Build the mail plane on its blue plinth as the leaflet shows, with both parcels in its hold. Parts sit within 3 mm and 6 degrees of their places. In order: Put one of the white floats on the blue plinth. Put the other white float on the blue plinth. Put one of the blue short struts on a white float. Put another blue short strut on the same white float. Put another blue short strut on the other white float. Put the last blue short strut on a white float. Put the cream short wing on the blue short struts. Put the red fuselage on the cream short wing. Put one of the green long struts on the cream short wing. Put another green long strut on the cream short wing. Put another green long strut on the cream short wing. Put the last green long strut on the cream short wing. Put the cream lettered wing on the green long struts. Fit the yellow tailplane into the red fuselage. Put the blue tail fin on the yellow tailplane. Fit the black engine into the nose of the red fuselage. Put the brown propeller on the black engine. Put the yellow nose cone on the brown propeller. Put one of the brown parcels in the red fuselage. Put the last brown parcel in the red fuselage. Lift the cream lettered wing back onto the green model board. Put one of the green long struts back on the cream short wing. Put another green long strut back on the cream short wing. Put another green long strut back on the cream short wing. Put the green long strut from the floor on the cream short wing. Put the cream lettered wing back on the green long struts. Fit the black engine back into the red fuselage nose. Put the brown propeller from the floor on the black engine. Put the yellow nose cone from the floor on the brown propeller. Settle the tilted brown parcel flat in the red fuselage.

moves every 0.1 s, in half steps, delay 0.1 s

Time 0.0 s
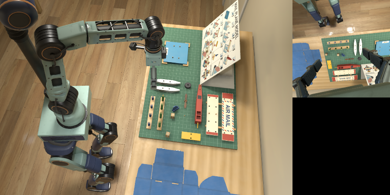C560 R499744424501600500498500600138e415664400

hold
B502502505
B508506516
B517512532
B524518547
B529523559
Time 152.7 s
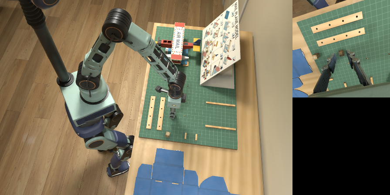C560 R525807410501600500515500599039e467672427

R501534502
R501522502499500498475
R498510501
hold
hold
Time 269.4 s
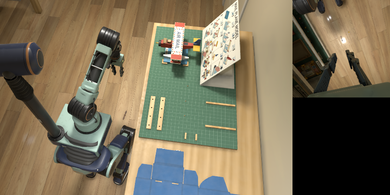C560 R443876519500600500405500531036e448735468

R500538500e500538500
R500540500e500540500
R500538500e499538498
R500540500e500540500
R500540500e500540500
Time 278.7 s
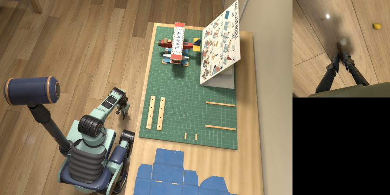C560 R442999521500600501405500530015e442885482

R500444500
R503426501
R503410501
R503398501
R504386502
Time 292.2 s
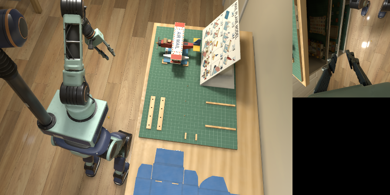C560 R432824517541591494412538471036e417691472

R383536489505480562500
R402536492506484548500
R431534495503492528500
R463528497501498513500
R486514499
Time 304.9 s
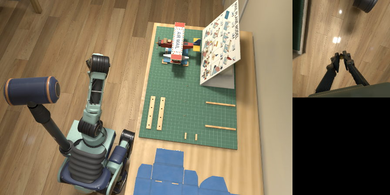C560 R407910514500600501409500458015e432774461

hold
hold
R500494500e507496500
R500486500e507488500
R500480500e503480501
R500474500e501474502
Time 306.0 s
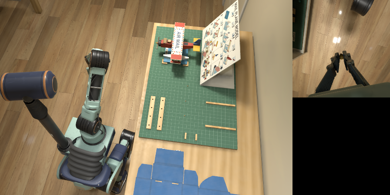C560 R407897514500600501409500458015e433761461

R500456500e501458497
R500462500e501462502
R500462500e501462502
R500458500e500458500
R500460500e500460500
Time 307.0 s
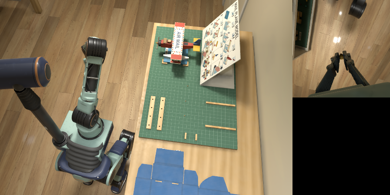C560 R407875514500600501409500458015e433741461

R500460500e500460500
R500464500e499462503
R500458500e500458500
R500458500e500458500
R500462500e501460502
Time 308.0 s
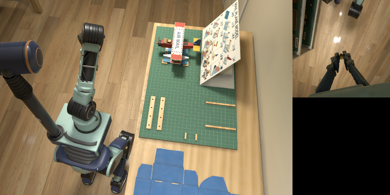C560 R407853514500600501409500458015e433718461

R502462499e501460502
R500462500e501460502
R500458500e500460500
R500458500e499458498
R500462500e498460501
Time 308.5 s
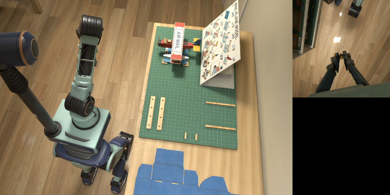C560 R407841514500600501409500458015e433707461

R500462500e501460502
R500458500e500460500
R500458500e500458500
R500458500e500458500
R500460500e500458500
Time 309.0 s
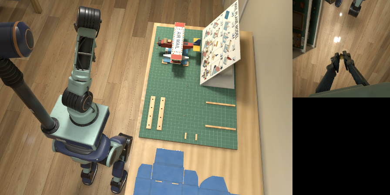C560 R407830514500600501409500458015e433696461

R500462500e499460503
R500470500e500464507
R500478500e501474506
R500484500e501482502
R500490500e499490498
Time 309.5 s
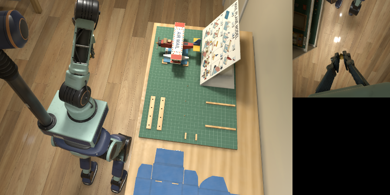C560 R407821514500600501409500458015e433685462

hold
hold
R511486503500502500500
R529472506500510500500
R555468509500528500500
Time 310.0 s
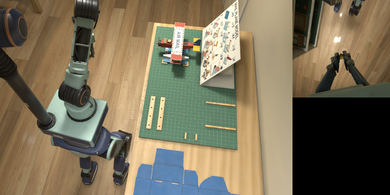C560 R409818515500600501408500460015e434683459

R573472512500548500500
R581476514500562500500
R584480512497568499500
R585480514499570498500
R584482512500570500500
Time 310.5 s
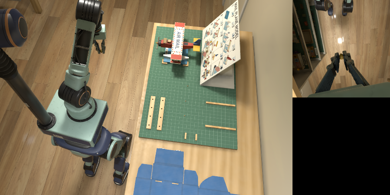C560 R429811518500600500401500511015e438681454

R584482512500570500500
R585482514499570498500
R582482511499570498500e515504498
R580482512501570497500
R584482512501568497500
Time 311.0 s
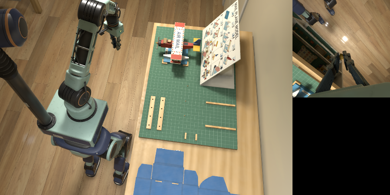C560 R452806521500600500430500571015e442681453

R582480511502568499500
R582480511502570499500
R585480509500570500500
R591480511499568498500
R591480508501562497500
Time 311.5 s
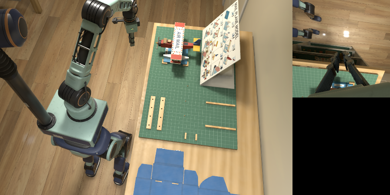C560 R473801523500600500482500598015e445684455

R584486503502540499500
R576492498502518499500
R561498493500506500500
R544498495
R524498497e514506496
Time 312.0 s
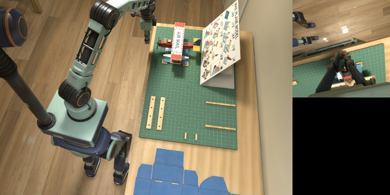C560 R496798523500600500515500599015e453690457

R506500499501500497500e507500496
hold
hold
R506504499
R514508496
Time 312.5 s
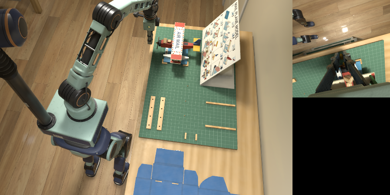C560 R498797523502600500515499599015e454690457

R516506495
R512502497
R509500499
R507500500
R504498500
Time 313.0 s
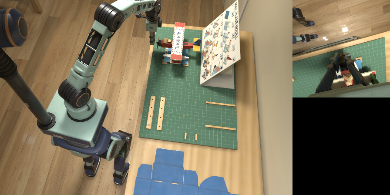C560 R501799522501600500515499599015e456691457

hold
R500500500
hold
R500500500498500501500
R500500500
hold
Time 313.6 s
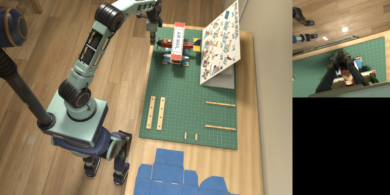C560 R502798522501600500515500599015e456692457

R504502500501500502500
R511500498
R512500497
R511500498
hold
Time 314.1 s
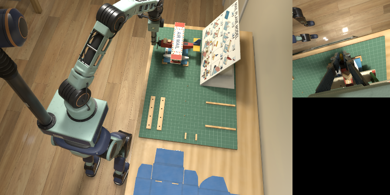C560 R504799522500600500515500599015e457693457

hold
hold
R502500499
R506500499499500498500
R506502499
R504502500
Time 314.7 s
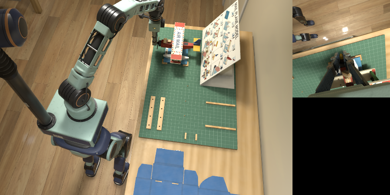C560 R505799522501600500515500599015e458693457

hold
R503500501
hold
hold
R502500499500500500513
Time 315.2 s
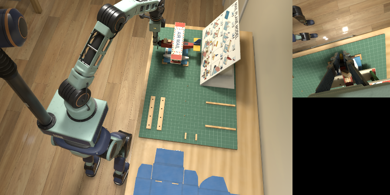C560 R506799522501600500515500599015e458693457

hold
hold
hold
R498498501
R494484501
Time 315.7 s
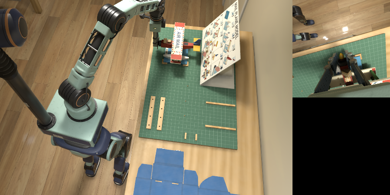C560 R506799522501600500516500599028e458693457

R491468501
R490460499
R492460491498500501500
R499470468489500502500
R507482438476500503500
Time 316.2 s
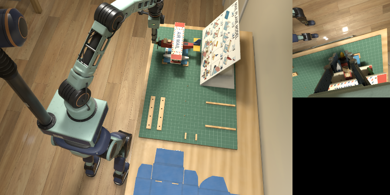C560 R504791521501600500515500599028e455690455

R514486412459500506500
R521484392445500510500
R524482385438500510500
R524476382435500509500
R521474392440498509500
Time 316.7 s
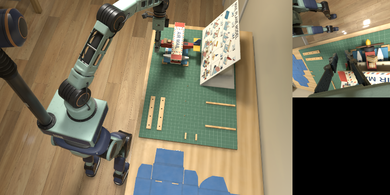C560 R508786496495592461514540591028e458695460

R521476400447500509500
R516486427464500506500
R510496452480500502500
R504500476e508500493
R502500492
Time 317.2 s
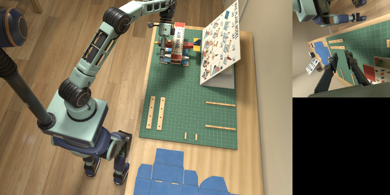C560 R513781473490569429511572568028e462703464

hold
hold
B501500500
B507501500
B519503500
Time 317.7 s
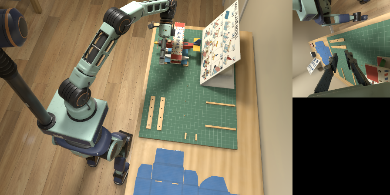C560 R513781473490569429511572568028e462703464

B532504500
B543505500
B552507500
B558508499
B562508499
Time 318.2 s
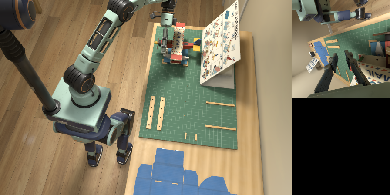C560 R516781494490569429511572568028e465703482

B560508500
B557508500
B549507500
B539505500
B527503500
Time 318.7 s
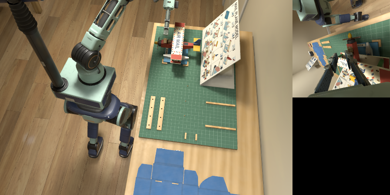C560 R520781526490569428511572568028e469703514

B514501499
hold
hold
hold
hold
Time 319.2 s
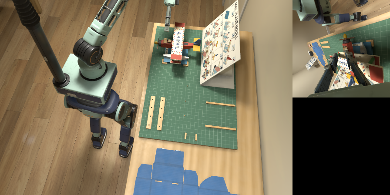C560 R521781530490569429511572568028e471703521

hold
hold
R499516498
R498530497
R497534495
R498530497
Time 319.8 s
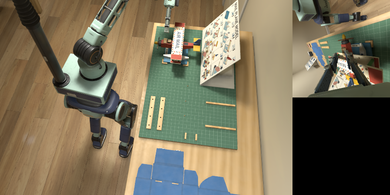C560 R521784530490569428511572568028e471704522

R498524492
R497518488
R499512487
R498508489
R499506491
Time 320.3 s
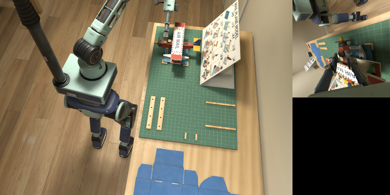C560 R521790527490569428511572568028e472704522

R499504494
hold
R500502500
hold
hold
R501502497499498503500
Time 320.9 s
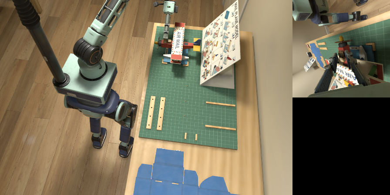C560 R520791526490569429511572568028e472704521

R500506496
hold
hold
R500500500500500500486
hold
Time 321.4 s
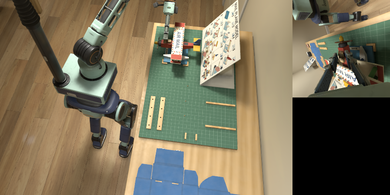C560 R520792525490569428510573568028e472704521

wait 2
R500500500
hold
R500500500500500500493
R500500500500500500504
hold
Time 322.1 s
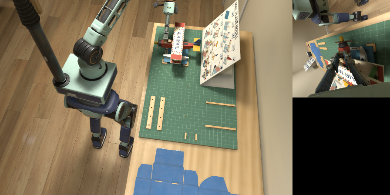C560 R520792525489569428510573568018e472704521

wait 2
R500494500
R500490500
R500486500
R500484500
R499484498502500499500
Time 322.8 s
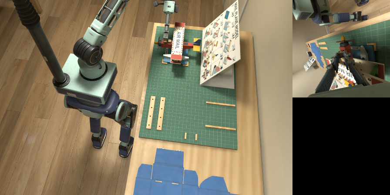C560 R520789525490569428510573568018e471703521

R499486498504500500500
R499490498509500499500
R499496498512500497500
R498496497517500497500
R497496495524500497500
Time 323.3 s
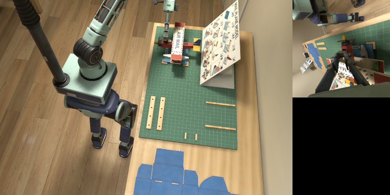C560 R520787525491574434511567574018e470698518

R497494495528500497500
R497494495530500496500
R499494494530500496500
R499496494532502495500
R499496491532502495500
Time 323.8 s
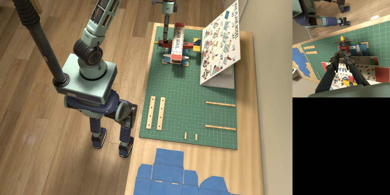C560 R519786523494590456513544589018e464685505

R499496491533500496500
R500498493531500497500
R500500493530500496500
R500500493527500495500
R500500493526500496500
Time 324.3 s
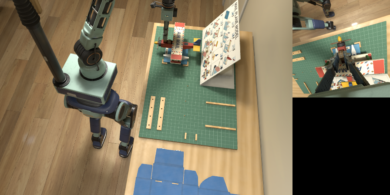C560 R519785521499599487514513598018e456673488

R500502493522500498500
R501502495518500499500
R501500497511500498500
hold
hold
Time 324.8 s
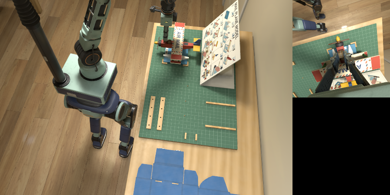C560 R519786519501600501514499599018e454671482

hold
R500506500500502500500
R500510500
R500510500
R500508500
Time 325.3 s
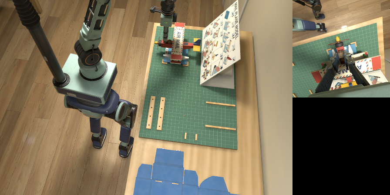C560 R520787519501600501515499599018e454671483

hold
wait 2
R500502500
R500504500501500502500
R500506500
R500504500
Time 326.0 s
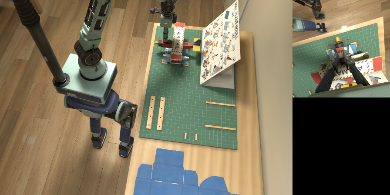C560 R519788519500600501515499599018e455671483

hold
hold
hold
R500502500
R500508500499500498500
R500510500
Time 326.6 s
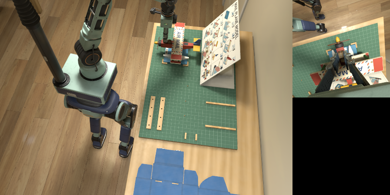C560 R519789519500600501515499599018e455671483

R500510500
R500510500
R500508500
R500504500
hold
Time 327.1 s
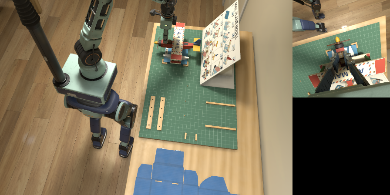C560 R520792519501600501515499599018e456672484

hold
R500502500
R500502500500500500513
hold
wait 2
R500498500
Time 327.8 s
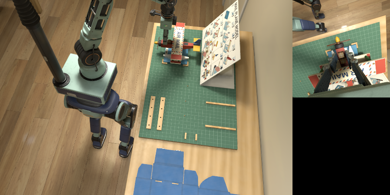C560 R520792519501600501515499599031e456672484

R500480500
R497458499500500500540
R489430502500500500540
R481408504500500500540
R475396506498500501540
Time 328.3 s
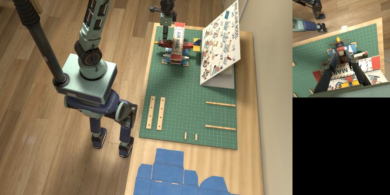C560 R519783519501600501515499599037e452670482

R474400504498500501540
R480422502500500500540
R485452502500500500534
R492478502
R498494501
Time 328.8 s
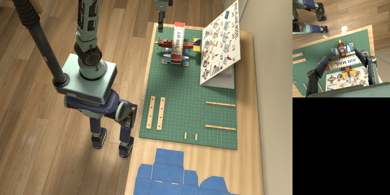C560 R513760520502600501515499599104e440665476

hold
hold
hold
hold
hold
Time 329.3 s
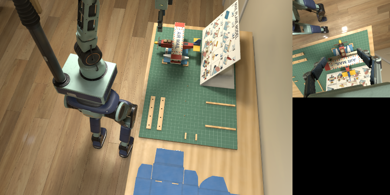C560 R512760521501600500515500599110e440665476

hold
hold
hold
hold
hold
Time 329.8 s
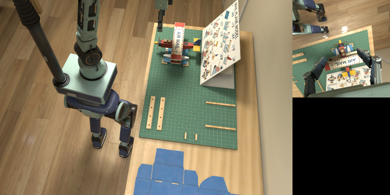C560 R512760521501600500515500599110e440665476

done
